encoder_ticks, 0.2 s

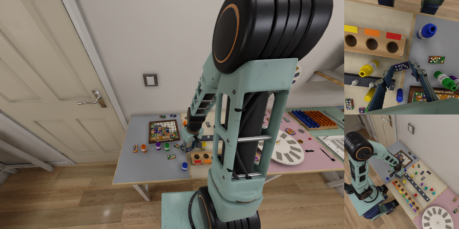R joints -5 18 -4 140 3 23 -26, 338 12 876, 0 0 -100, -42 91 0, 55. Torso joints 361. Base. Head -3 45. Camera 1 131 1500, 71 -4 -71, -5 -100 0
1986,2255,2007,3636,2087,2305,1752,55,361,0,0,2048,2014,2560

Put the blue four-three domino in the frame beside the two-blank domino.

1985,2259,2008,3636,2088,2299,1753,55,361,0,0,2048,2014,2560
